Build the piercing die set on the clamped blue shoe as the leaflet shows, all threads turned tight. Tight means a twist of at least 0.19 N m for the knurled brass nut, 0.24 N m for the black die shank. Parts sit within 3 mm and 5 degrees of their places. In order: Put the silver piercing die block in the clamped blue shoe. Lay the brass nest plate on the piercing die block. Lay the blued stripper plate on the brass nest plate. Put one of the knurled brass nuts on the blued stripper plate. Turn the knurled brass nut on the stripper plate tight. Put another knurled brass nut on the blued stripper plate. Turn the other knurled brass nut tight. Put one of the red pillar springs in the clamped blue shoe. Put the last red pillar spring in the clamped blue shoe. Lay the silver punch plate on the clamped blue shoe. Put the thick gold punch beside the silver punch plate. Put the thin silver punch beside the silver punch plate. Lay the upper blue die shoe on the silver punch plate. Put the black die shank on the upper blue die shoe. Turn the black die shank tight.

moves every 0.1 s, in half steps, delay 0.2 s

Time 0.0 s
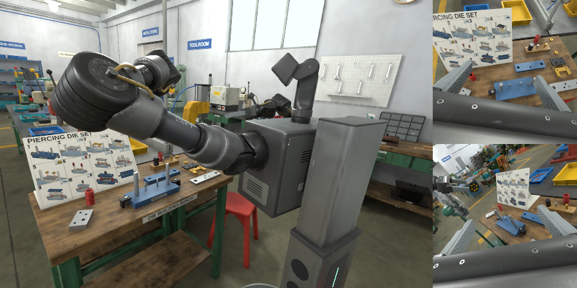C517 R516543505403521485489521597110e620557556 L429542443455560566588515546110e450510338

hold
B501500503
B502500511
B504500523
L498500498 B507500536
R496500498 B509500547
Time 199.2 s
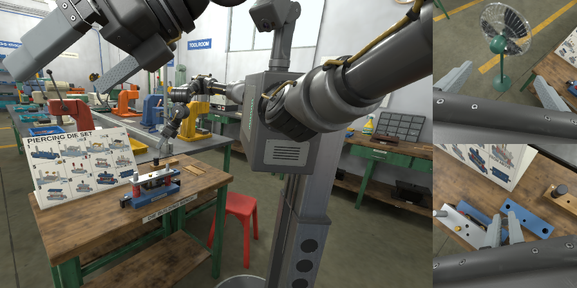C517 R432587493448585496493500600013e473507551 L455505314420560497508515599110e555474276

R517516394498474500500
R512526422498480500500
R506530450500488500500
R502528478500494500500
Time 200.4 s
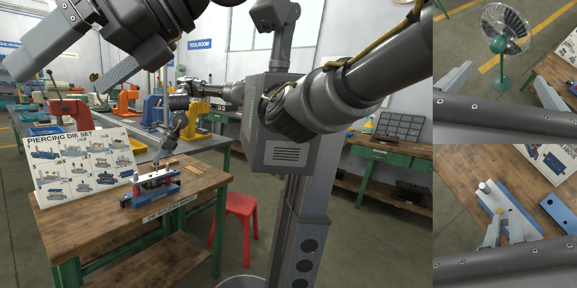C517 R436593467450585485471500596014e461512535 L455505314420560497508515599110e555474276

R500508500
R500508500
R500508500
R500508500
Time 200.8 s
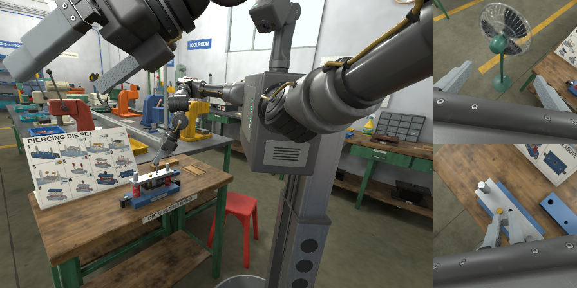C517 R436594467450585485471500596014e461513535 L455505314420560497508515599110e555474276

R500508500
R500508502
R500508502
R500506500
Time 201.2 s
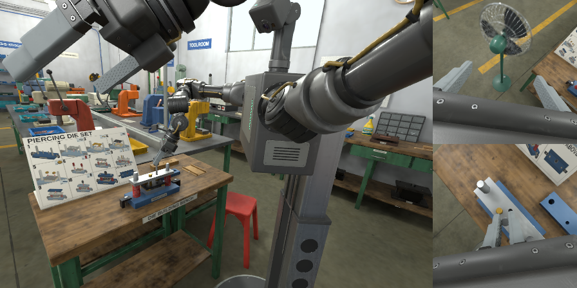C517 R436596467450585485471500596014e461515535 L455505314420560497508515599110e555474276

R502508500
R502510500
R500512500
R500512500
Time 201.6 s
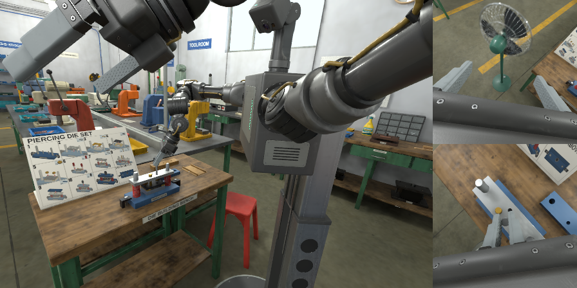C517 R436597468450585485471500596014e461516535 L455505314420560497508515599110e555474276

R500512500
R500512500
R500512500
R500512500
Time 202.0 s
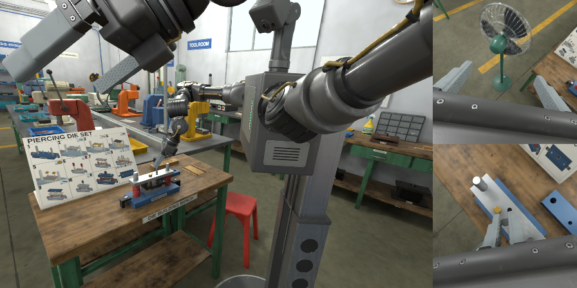C517 R436600468450585485471500596014e462519536 L455505314420560497508515599110e555474276

R502512500
R502512500
R500512500
R500512500
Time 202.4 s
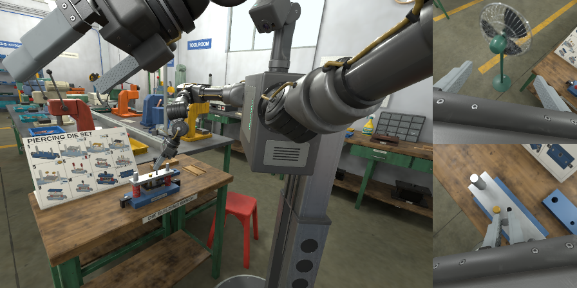C517 R436602468450585485471500596014e462521536 L455505314420560497508515599110e555474276

R500512500
R500514500
R500514500
R500512500
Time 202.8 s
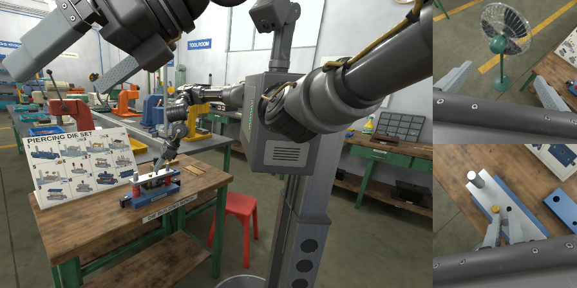C517 R436605468450585485471500596014e462523536 L455505314420560497508515599110e555474276

R500510500
R502512500
R502510500
R500508500
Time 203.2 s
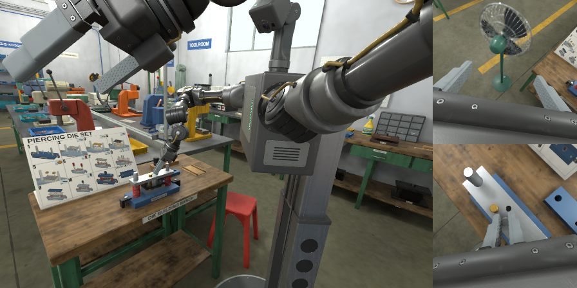C517 R436608468450585485471500596014e463526536 L455505314420560497508515599110e555474276

R500500500
hold
hold
hold
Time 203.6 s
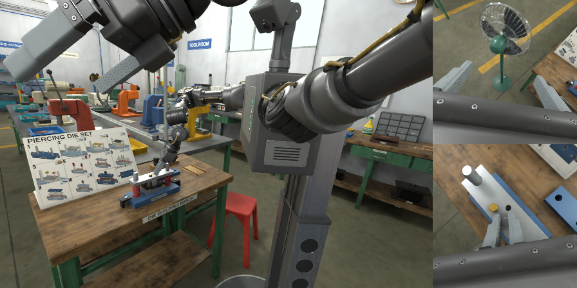C517 R436608468450585485471500596014e463526537 L455505314420560497508515599110e555474276

hold
hold
R500500500500500500510
R500500500500500500508
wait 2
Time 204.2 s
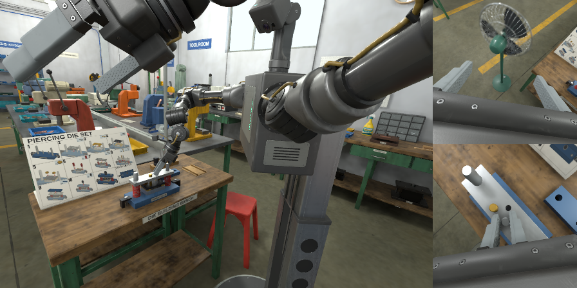C517 R436608468450585485471500596023e463526537 L455505314420560497508515599110e555474276

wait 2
R504492500
R508484502
R516472506
R522462510500500498500
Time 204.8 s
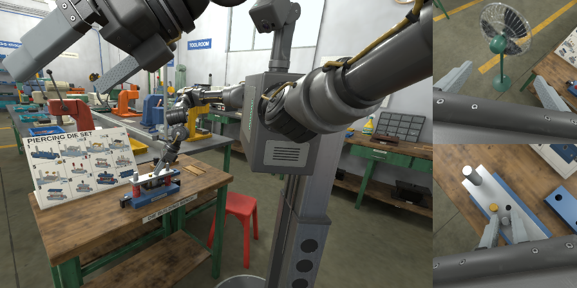C517 R436607468450585485471500596022e463526536 L455505314420560497508515599110e555474276

R520456524502494494500
R514458540504488488500
R506466560508482482500
R500474570508478476500
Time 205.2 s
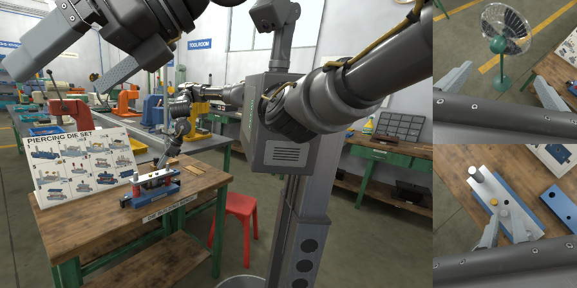C517 R440599472454587484468500595022e465518541 L455505314420560497508515599110e555474276

R494484574510474474500
R488492576512474474540
R486502576512474476540
R486510576514474476540e516484516
